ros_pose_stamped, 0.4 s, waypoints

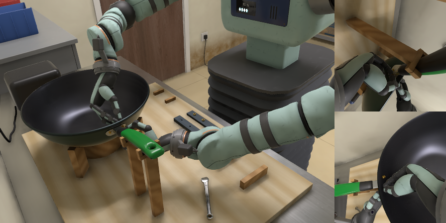R 574 -20 1017, 0 89 -47, 68 -34 -65, 0, tips 12 35 104, 18 42 105, 3 43 105. L 573 2 1003, 33 -74 58, -46 41 79, 0, tips 15 -29 90, 16 -45 92, 5 -37 57. Base. Camera 831 484 1397, -52 -65 -56, -75 66 -7
right_pose: {position: {x: 0.5740, y: -0.0203, z: 1.0168}, orientation: {x: -0.797, y: -0.313, z: -0.191, w: 0.480}}
right_gripper: {position: 0.0000}
right_thumb: {thumb_x: 0.0121, thumb_y: 0.0355, thumb_z: 0.1040}
right_index: {index_x: 0.0177, index_y: 0.0421, index_z: 0.1054}
right_middle: {middle_x: 0.0033, middle_y: 0.0434, middle_z: 0.1052}
left_pose: {position: {x: 0.5732, y: 0.0023, z: 1.0026}, orientation: {x: 0.456, y: 0.038, z: 0.291, w: 0.840}}
left_gripper: {position: 0.0000}
left_thumb: {thumb_x: 0.0147, thumb_y: -0.0286, thumb_z: 0.0903}
left_index: {index_x: 0.0157, index_y: -0.0452, index_z: 0.0916}
left_middle: {middle_x: 0.0050, middle_y: -0.0370, middle_z: 0.0574}
base: {forward: 0.0000, left: 0.0000, turn_left: 0.000}

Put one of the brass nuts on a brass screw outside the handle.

right_pose: {position: {x: 0.5746, y: -0.0191, z: 1.0170}, orientation: {x: -0.837, y: -0.182, z: -0.113, w: 0.503}}
right_thumb: {thumb_x: 0.0128, thumb_y: 0.0401, thumb_z: 0.1024}
right_index: {index_x: 0.0177, index_y: 0.0382, index_z: 0.1037}
right_middle: {middle_x: 0.0034, middle_y: 0.0421, middle_z: 0.1040}
left_pose: {position: {x: 0.5730, y: -0.0012, z: 1.0031}, orientation: {x: 0.454, y: 0.035, z: 0.293, w: 0.841}}
left_gripper: {position: 0.0001}
left_thumb: {thumb_x: 0.0150, thumb_y: -0.0314, thumb_z: 0.0886}
left_index: {index_x: 0.0158, index_y: -0.0432, index_z: 0.0904}
left_middle: {middle_x: 0.0049, middle_y: -0.0370, middle_z: 0.0578}
